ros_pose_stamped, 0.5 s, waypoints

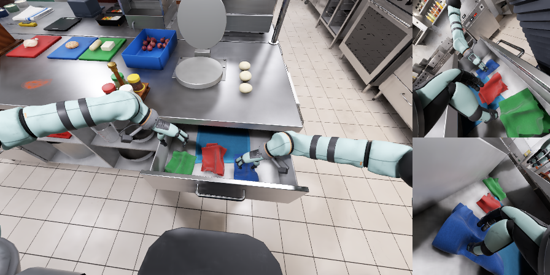R 453 -126 699, 0 -3 -100, 1 100 -3, 38, tips 13 14 105, 18 65 105, 4 64 105. L 446 158 851, -1 -4 -100, -8 100 -4, 54, tips 13 -6 104, 18 -73 105, 3 -73 105. Base. Head 6 46. Camera 156 8 1324, 57 7 -82, 10 -100 -2
right_pose: {position: {x: 0.4528, y: -0.1261, z: 0.6989}, orientation: {x: -0.007, y: -1.000, z: 0.013, w: 0.002}}
right_gripper: {position: 0.0376}
right_thumb: {thumb_x: 0.0127, thumb_y: 0.0144, thumb_z: 0.1047}
right_index: {index_x: 0.0180, index_y: 0.0647, index_z: 0.1053}
right_middle: {middle_x: 0.0036, middle_y: 0.0644, middle_z: 0.1049}
left_pose: {position: {x: 0.4456, y: 0.1577, z: 0.8512}, orientation: {x: 0.038, y: -0.999, z: 0.022, w: 0.004}}
left_gripper: {position: 0.0541}
left_thumb: {thumb_x: 0.0126, thumb_y: -0.0060, thumb_z: 0.1041}
left_index: {index_x: 0.0176, index_y: -0.0725, index_z: 0.1054}
left_middle: {middle_x: 0.0033, middle_y: -0.0727, middle_z: 0.1050}
base: {forward: 0.0000, left: 0.0000, turn_left: 0.000}
head: {pan: 0.098, tilt: 0.799}

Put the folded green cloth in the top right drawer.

right_pose: {position: {x: 0.4526, y: -0.1261, z: 0.6882}, orientation: {x: -0.006, y: -1.000, z: 0.013, w: 0.002}}
right_gripper: {position: 0.0375}
right_thumb: {thumb_x: 0.0127, thumb_y: 0.0151, thumb_z: 0.1046}
right_index: {index_x: 0.0180, index_y: 0.0651, index_z: 0.1053}
right_middle: {middle_x: 0.0036, middle_y: 0.0643, middle_z: 0.1050}
left_gripper: {position: 0.0544}
left_thumb: {thumb_x: 0.0124, thumb_y: -0.0058, thumb_z: 0.1041}
left_index: {index_x: 0.0177, index_y: -0.0732, index_z: 0.1050}
base: {forward: 0.0000, left: 0.0002, turn_left: 0.001}
head: {pan: 0.100, tilt: 0.799}
